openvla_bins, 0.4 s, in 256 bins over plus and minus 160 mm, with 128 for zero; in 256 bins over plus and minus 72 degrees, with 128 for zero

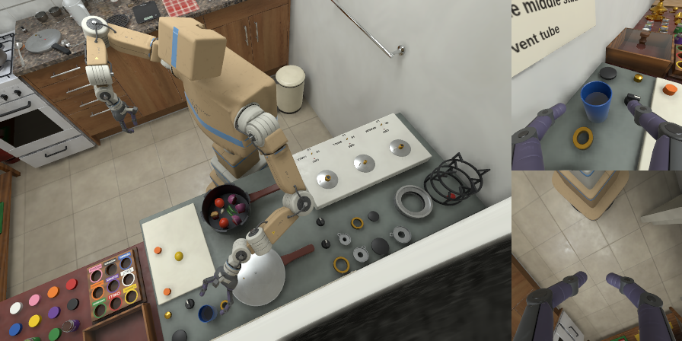R -585 -209 1247, 8 46 88, -15 88 -45, 25, tips 0 -21 146, 0 20 147. L -159 485 964, -47 86 19, -80 -50 34, 84, tips 0 50 146, 0 -50 147. Base. Camera 1970, -8 -46 -88

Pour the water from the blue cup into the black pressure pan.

128 128 128 128 128 128 50 128 128 128 128 128 128 120 150 142 127 128 128 170 128 128 128 128 128 128 128 128 128
